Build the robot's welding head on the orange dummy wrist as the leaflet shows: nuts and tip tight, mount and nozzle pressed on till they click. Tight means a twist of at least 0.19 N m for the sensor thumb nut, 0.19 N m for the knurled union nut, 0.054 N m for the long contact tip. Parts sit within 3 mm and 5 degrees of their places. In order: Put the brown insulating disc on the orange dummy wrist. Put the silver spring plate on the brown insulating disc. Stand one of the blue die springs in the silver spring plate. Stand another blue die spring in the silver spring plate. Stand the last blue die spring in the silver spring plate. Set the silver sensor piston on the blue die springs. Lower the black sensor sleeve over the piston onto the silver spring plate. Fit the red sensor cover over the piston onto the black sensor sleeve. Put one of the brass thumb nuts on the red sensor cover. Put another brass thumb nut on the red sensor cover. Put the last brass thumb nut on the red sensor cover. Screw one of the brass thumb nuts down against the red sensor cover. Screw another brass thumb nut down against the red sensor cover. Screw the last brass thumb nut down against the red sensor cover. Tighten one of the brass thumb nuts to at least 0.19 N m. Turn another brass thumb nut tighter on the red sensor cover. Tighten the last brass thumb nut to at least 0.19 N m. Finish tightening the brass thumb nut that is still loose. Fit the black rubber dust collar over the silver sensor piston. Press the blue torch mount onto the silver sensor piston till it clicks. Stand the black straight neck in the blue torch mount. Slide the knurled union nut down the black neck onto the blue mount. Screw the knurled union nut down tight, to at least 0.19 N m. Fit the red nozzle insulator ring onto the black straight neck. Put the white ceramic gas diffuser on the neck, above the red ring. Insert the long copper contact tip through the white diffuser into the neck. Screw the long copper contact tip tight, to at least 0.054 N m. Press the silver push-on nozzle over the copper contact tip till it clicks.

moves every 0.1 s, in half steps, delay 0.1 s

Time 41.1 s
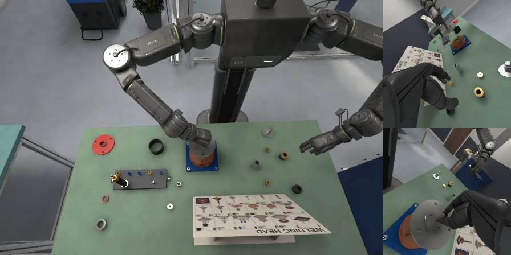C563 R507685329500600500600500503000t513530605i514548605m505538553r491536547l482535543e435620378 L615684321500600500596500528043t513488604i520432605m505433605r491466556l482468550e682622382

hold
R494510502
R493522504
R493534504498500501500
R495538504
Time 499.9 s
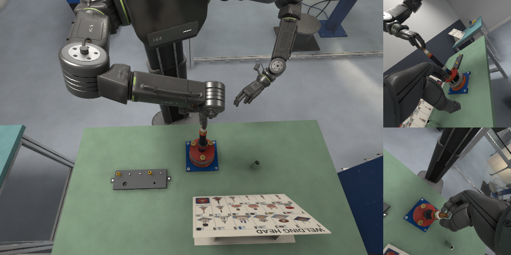C563 R507649330503594465492535593009t512528604i521553606m506547604r491536547l482535543e440577326 L553684378469592477574538555059t513496604i520425605m505425605r492466556l482467550e596610458

R496498501500436500500m499502502
Ri499499499l500500502
Rt501505498i499497498m500498499l500501500
Rt501511495i498494497m500494497r500500498l500500498
R498498501500508500500t501512495i498492498m500493497l501500498e504496502
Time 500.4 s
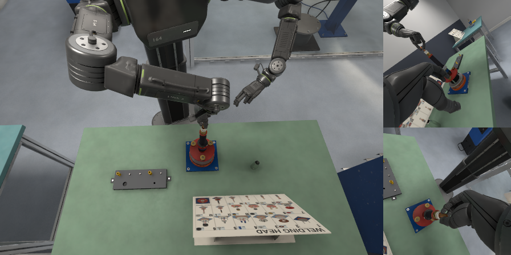C563 R507649330516594469457535584004t513531605i520549605m505547605r492534555l482533550e444573328 L553684378469592477574538555059t513496604i520425605m505425605r492466556l482467550e596610458

R498498501500548500500t501509497m500496498r500500498l501500498e496492501
R500498503500596500500r500500498l501500498
R501498502500632500500m500498499r500500498e479482500
R501498502502650499500t502510496r499500498l500500498
R502498499500656497500t502512496i499493497m500497499r499500498l500500498e476460505
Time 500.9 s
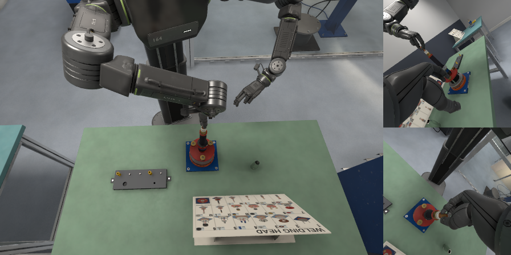C563 R507649330499594465502535594002t512532604i520548606m505545604r492534552l483533547e443572328 L553684378469592477574538555059t513496604i520425605m505425605r492466556l482467550e596610458

R502498499500658497500t502513495i498492497m500496499r500500498
R500498497500660497500t503514495r500500498l500500498e481454511
R500498497500660497500i498492497r500501498e475466508
R500498497500660497500l500501499e474480504
R497498497500658497500r500501498e476492500
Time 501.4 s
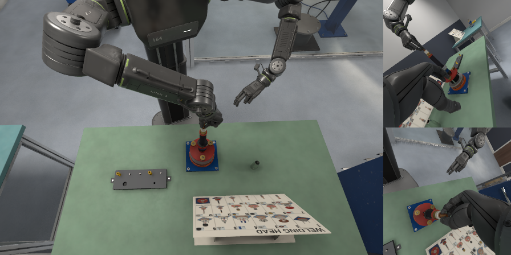C563 R507649329468593484584536541002t512532604i520548606m505545605r492534549l482533544e438564330 L553684378469592477574538555059t513496604i520425605m505425605r492466556l482467550e596610458

R497498497500658497500e484494500
R497498497500660497500e497490503
R497498497500660497500e504496502
R496498498499660498500r500501499l500501499
R496498498499660498500
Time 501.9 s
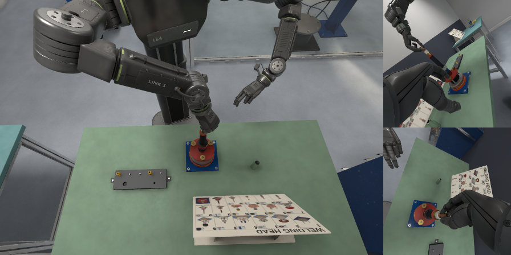C563 R507649330472594521576535445001t512533604i520548606m505545605r492535547l482534544e436562330 L553684378469592477574538555059t513496604i520425605m505425605r492466556l482467550e596610458

R494498500497660500500
R493496501497660500500e536506505
R493496501496660501500
R491498502498660501500
R491498502498652501500e545506509
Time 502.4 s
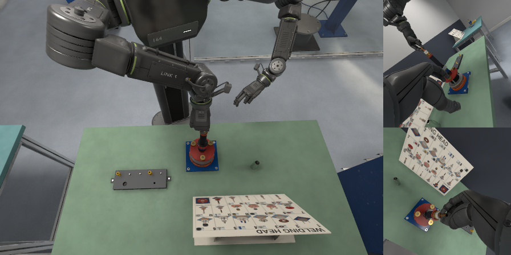C563 R507649330506594534486535407001t512533604i521548606m505545605r492536547l482535543e442561331 L553684378469592477574538555059t513496604i520425605m505425605r492466556l482467550e596610458

R493498504498610501500e532504507
R494498502498564501500e520502504
hold
Rt502508497i498493498m499498499l500501500
hold
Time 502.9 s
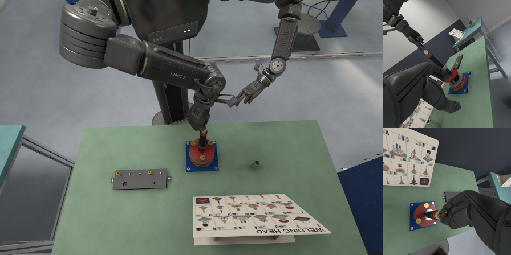C563 R507649330524594525436534431001t512533604i521548606m505545605r492536547l482535543e447562332 L553684378469592477574538555059t513496604i520425605m505425605r492466556l482467550e596610458

Ri498493497m500498499
Rt503509497
Rt502507498i499495498m500499499
R497496503501496502500t501502499i500498500m499500500
R500496503501486502500t500499500i500501500
R500496500501446502500t500499500i500501500m500501500
R500498500502402499500t500498500i499502500m500502500e475500493
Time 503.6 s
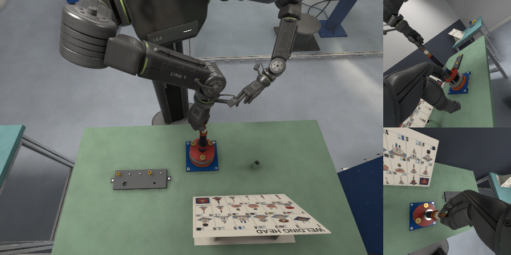C563 R507649330523594525437534430004t512531604i521549606m504546605r492536547l481535543e447562332 L553684378469592477574538555059t513496604i520425605m505425605r492466556l482467550e596610458

R500498500502368499500t500498500i499502500m500503500
R501498502502352499500t500496500i499503500m500505500
R501498502499346498500t500498500e454510487
R503498503499342498500i500501500m500502500
R503498503499342498500
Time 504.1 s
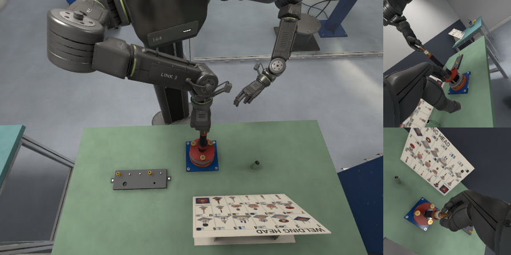C563 R507649330496594535508535407012t512528604i520553606m504550605r492536547l481535543e440563330 L553684378469592477574538555059t513496604i520425605m505425605r492466556l482467550e596610458

R501498504500342497500e459532483
R500500503500342497500
R500500503500342497500
R498500504500342497500
R498498504500342497500e491554487
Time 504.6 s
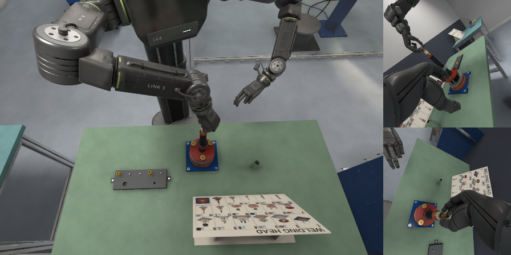C563 R507649330467593514586535464012t512528604i520554606m504551605r492536547l481535543e432569327 L553684378469592477574538555059t513496604i520425605m505425605r492466556l482467550e596610458

R497498505500342497500m500501500r500500501l500500501
R497498505502340499500t500499500m501501500r500498505l500498504
R495500507502340499500t501499500i500499499r500499504l500499503e524550495
R494500505502340499500m501501500r500498504l501498504e536538498
R494500505502340499500r500499504l500500502e546506505
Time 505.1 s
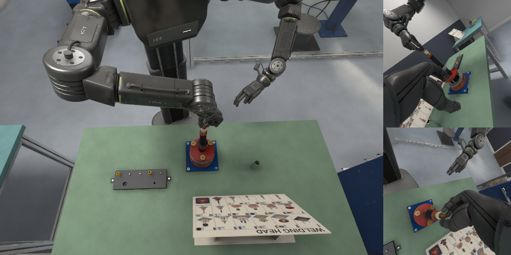C563 R507649330472594478572535559013t512527604i520553606m505552605r492535550l481534546e433579325 L553684378469592477574538555059t513496604i520425605m505425605r492466556l482467550e596610458

R493498504502340499500r500499504e557466514
R494498502502342499500r500500503l500500501e562448520
R493498501503350500500t500502500i500498500m500498500l501499503e558452521
R493498501501390502500t500504500i500496500m500495500
R494498500501436502500
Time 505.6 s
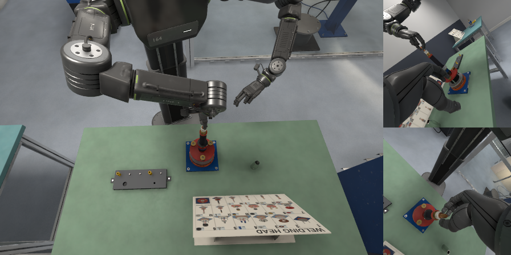C563 R508649330507594466482534592013t513527604i520552605m505552605r492534555l482533549e442575327 L553684378469592477574538555059t513496604i520425605m505425605r492466556l482467550e596610458

Rt500504500i500496500m500495500
Rt500504500i500501500m500495500
Rt500499500i500501500m500495500
Rt500503499i500497499m500499499
Rt501509497i499494499m499497498r500500498l500500498
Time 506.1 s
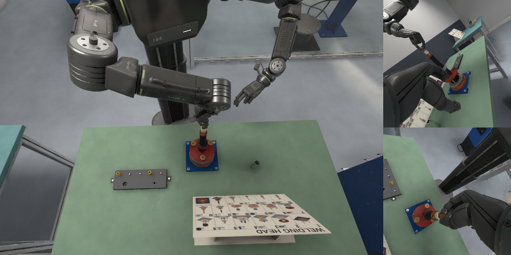C563 R507649330515594470457533584006t513529605i520550605m506545606r492534555l482533550e445574328 L553684378469592477574538555059t513496604i520425605m505425605r492466556l482467550e596610458

R497500503499508498500t501509497
R498500501499548498500t501509497i499495498m500496498r500500497l501500498e496490501
R500500503499596498500i499494498l501500498
R501498502500632500500t501509497i499493498r500500498e479480500
R501498502500650500500t502511497r500500498l500500498
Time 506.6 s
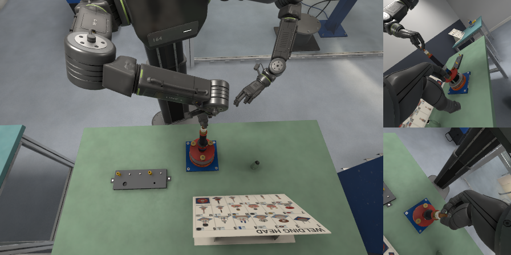C563 R508649330506594466484534592002t512532604i520549605m505544604r492534552l483533547e444573328 L553684378469592477574538555059t513496604i520425605m505425605r492466556l482467550e596610458

R503498500500656500500t502512495i498493497m499497498r500500498l500500498e476462505
R502498499500658500500t503514495i498492497m499496498r500500498
R500498497500660497500r500500498l500500498e479456510
R500498497500660497500r500501498e479462510
R500498497500660497500m500498499l500501498e476476505
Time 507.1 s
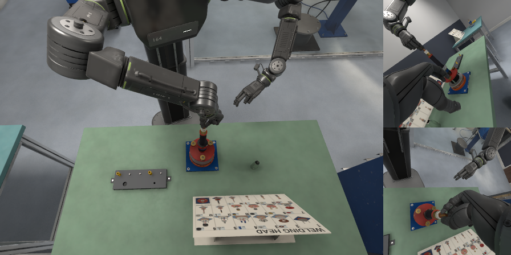C563 R507649330472593478573536559000t511533604i520548605m505543604r492533549l482533545e440565329 L553684378469592477574538555059t513496604i520425605m505425605r492466556l482467550e596610458

R499498498500658497500e476492500
R499498498499658498500i498490496r499501499e483496499
R497498497499660498500e498490504
R497498497499660498500t503512495i498492497m500497498l500501500e508492503
R496498498499660498500
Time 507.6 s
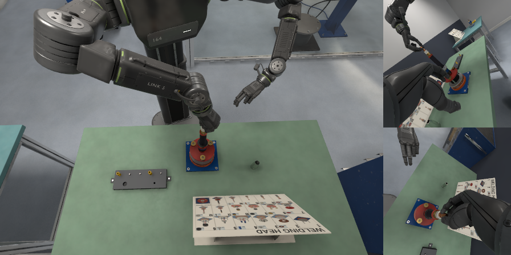C563 R507649330467593514586536463000t511534603i521548605m505543603r491535548l482534543e436562330 L553684378469592477574538555059t513496604i520425605m505425605r492466556l482467550e596610458

R496498498497660500500
R495498497497660500500t504512496m500497499r500501499e536496508
R493498498496660501500e534512502
R492498499496660501500
R491498502497660503500
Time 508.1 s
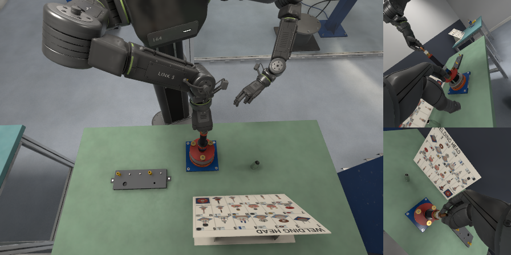C563 R507649330498594535507535407000t510534603i521548605m505542604r491536547l482535543e440560331 L553684378469592477574538555059t513496604i520425605m505425605r492466556l482467550e596610458

R493498504498652501500
R494498505500612503500
hold
hold
Rt503508497i498494498m500498499l500500499
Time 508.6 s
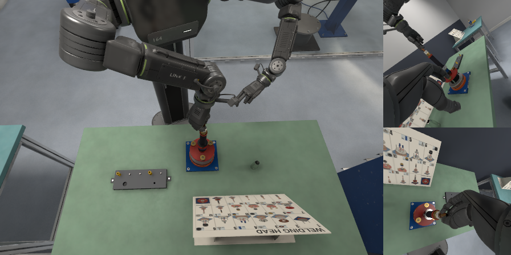C563 R508649330523594526438534430000t510535603i521548605m505543604r491536547l482535543e446563332 L553684378469592477574538555059t513496604i520425605m505425605r492466556l482467550e596610458

R496498501
hold
hold
R497500500499498498500t503504499i498496499m500501500r500500501l500500501
R497500500499488498500t503497500i499500499m501506501r500499505l501499504
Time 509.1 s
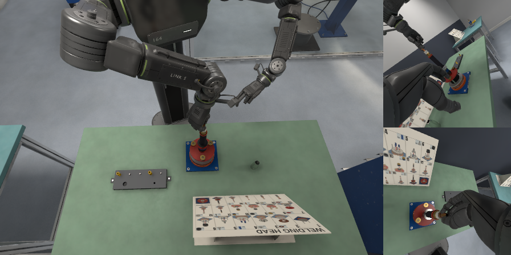C563 R507649330523594526436534431000t510534604i521549606m505543604r491536547l482535542e447563332 L553684378469592477574538555059t513496604i520425605m505425605r492466556l482467550e596610458

R497500500499448498500t502493501i500503500m501509502r500497506l501497505
R500500500500402500500t502493501i499503500m501509502r500499506l501498506e476498494
R502500499500368500500i499502500m501510502
R502500499500352500500m500508501r500500503e460502490
R501498502499346498500m500502500
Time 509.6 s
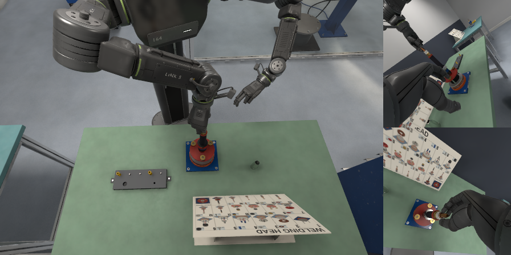C563 R507649330508594534479534409014t512527605i520553606m506553605r492534554l482532549e443563331 L553684378469592477574538555059t513496604i520425605m505425605r492466556l482467550e596610458

R500498503499342498500m500499500
R501498504499342498500i500499500m500497500e456522485
R501498504499342498500
R501498504499342498500
R501498504499342498500e474540485
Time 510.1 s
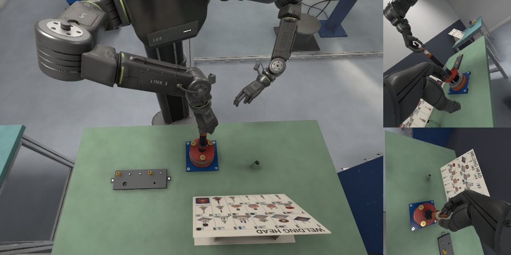C563 R507649330474594523570535438014t513526605i520552606m505553605r492533556l482532550e435566328 L553684378469592477574538555059t513496604i520425605m505425605r492466556l482467550e596610458

R498498504499342498500
R498498504500342497500
R497500505502342499500
R495500504502342499500e513554491
R494500505502340499500
